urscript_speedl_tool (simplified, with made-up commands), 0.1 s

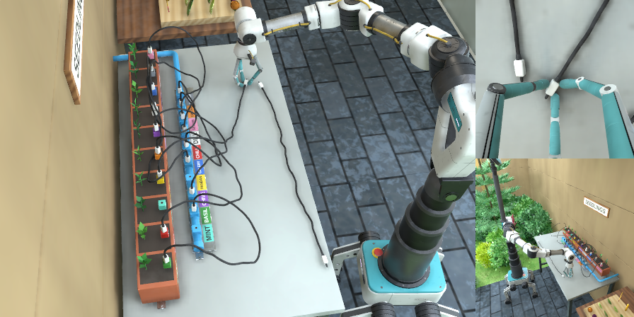R 28 1482 1557, 0 100 0, -98 0 19, 19, tips 0 -17 200, 13 8 200, -13 8 199. Base. Camera 2294, 0 78 62, 100 0 0

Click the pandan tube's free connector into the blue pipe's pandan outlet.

speedl(in_tool([0.000, 0.000, 0.000, 0.00, 0.00, 0.00]), a=5)
rq_move(245)
set_thumb([0.000, 0.074, -0.018])
set_index([-0.036, -0.023, -0.029])
set_middle([0.037, -0.021, -0.029])
set_base([0.000, 0.000, 0.00])
